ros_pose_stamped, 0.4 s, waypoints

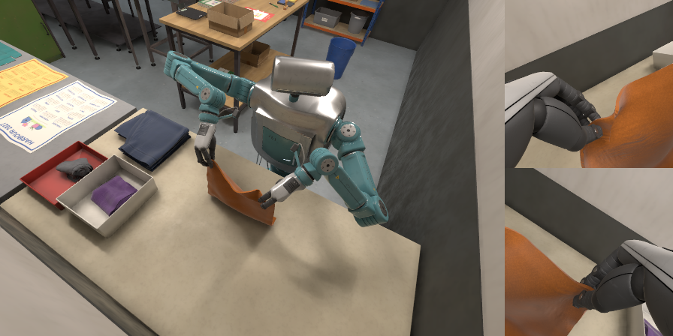R 533 -102 1040, 15 28 -95, 97 12 19, 0, tips 17 40 126, 23 52 126, 5 48 125. L 533 125 1021, 15 -43 -89, -98 7 -19, 1, tips 16 -42 123, 22 -58 125, 4 -57 125. Base. Camera 907 268 1684, -54 -29 -79, -55 83 7
right_pose: {position: {x: 0.5335, y: -0.1016, z: 1.0397}, orientation: {x: -0.643, y: -0.748, z: -0.157, w: 0.036}}
right_gripper: {position: 0.0000}
right_thumb: {thumb_x: 0.0166, thumb_y: 0.0396, thumb_z: 0.1258}
right_index: {index_x: 0.0229, index_y: 0.0523, index_z: 0.1262}
right_middle: {middle_x: 0.0054, middle_y: 0.0481, middle_z: 0.1253}
left_pose: {position: {x: 0.5329, y: 0.1250, z: 1.0207}, orientation: {x: 0.647, y: -0.726, z: 0.214, w: 0.090}}
left_gripper: {position: 0.0010}
left_thumb: {thumb_x: 0.0158, thumb_y: -0.0417, thumb_z: 0.1229}
left_index: {index_x: 0.0222, index_y: -0.0581, index_z: 0.1253}
left_middle: {middle_x: 0.0044, middle_y: -0.0572, middle_z: 0.1253}
base: {forward: 0.0000, left: 0.0000, turn_left: 0.000}

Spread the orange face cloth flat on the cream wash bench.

right_pose: {position: {x: 0.5600, y: -0.1015, z: 1.0144}, orientation: {x: -0.653, y: -0.742, z: -0.141, w: 0.050}}
right_gripper: {position: 0.0002}
right_thumb: {thumb_x: 0.0179, thumb_y: 0.0676, thumb_z: 0.1140}
right_index: {index_x: 0.0190, index_y: 0.0332, index_z: 0.1182}
right_middle: {middle_x: 0.0051, middle_y: 0.0404, middle_z: 0.1209}
left_pose: {position: {x: 0.5558, y: 0.1256, z: 0.9973}, orientation: {x: 0.662, y: -0.715, z: 0.200, w: 0.100}}
left_gripper: {position: 0.0000}
left_thumb: {thumb_x: 0.0179, thumb_y: -0.0604, thumb_z: 0.1146}
left_index: {index_x: 0.0198, index_y: -0.0431, index_z: 0.1195}
left_middle: {middle_x: 0.0047, middle_y: -0.0499, middle_z: 0.1220}
base: {forward: 0.0000, left: -0.0002, turn_left: 0.000}
